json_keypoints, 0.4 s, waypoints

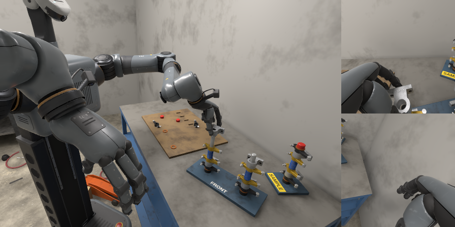R 548 -258 330, 0 0 -100, 100 0 0, 96, tips 17 -13 122, 29 106 123, 6 107 125, -18 107 121. L 632 198 220, 32 -11 -94, -11 -99 7, 28, tips 17 -16 123, 26 -77 125, 6 -45 64, -14 -43 57. Base. Camera 743 -440 586, -38 81 -44, 90 44 3
{"right": {"points": [547.6, -258.3, 450.4, 489.5, -258.4, 330.4, 605.5, -258.3, 330.3], "thumb": [16.8, -12.7, 121.9], "index": [29.1, 106.0, 123.5], "middle": [5.6, 107.0, 124.6], "ring": [-18.0, 106.8, 121.1]}, "left": {"points": [593.6, 210.8, 332.7, 629.7, 174.2, 221.6, 634.9, 222.2, 218.0], "thumb": [16.7, -15.9, 123.3], "index": [26.2, -76.7, 124.9], "middle": [5.6, -44.8, 63.5], "ring": [-13.6, -43.1, 56.8]}, "base": [0.0, 0.0, 0.000]}

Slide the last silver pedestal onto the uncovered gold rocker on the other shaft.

{"right": {"points": [548.0, -258.4, 451.1, 490.0, -258.5, 331.2, 606.0, -258.4, 331.1]}, "left": {"points": [594.9, 213.1, 319.0, 631.9, 184.0, 207.4, 635.5, 216.8, 204.9], "thumb": [20.4, -35.9, 119.4], "index": [24.3, -56.0, 120.0], "middle": [5.6, -44.9, 63.4], "ring": [-13.5, -43.2, 56.8]}}
